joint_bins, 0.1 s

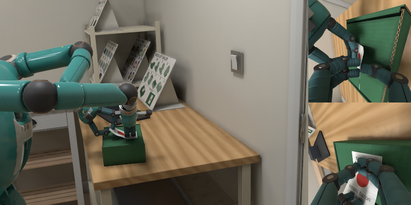R joints 91 52 -83 80 -49 55 -62, 535 -48 91, -3 65 -76, 5 -76 -65, 0, tips 0 -6 145, 12 3 146, -12 4 146. L joints 109 23 -94 109 -130 89 -62, 479 -54 105, 75 5 -66, -66 -2 -75, 0, tips 0 8 129, 12 -5 130, -12 -5 130. Torso joints 479. Base. Camera 592 -1384 539, 3 97 -25, 100 -5 -6

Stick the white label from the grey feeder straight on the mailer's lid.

128 128 128 128 128 128 128 0 128 128 128 128 128 128 128 128 128 128 128 128 128 128 128 128 0 128 128 128 128 128 128 128 128 128 128 128 128 128
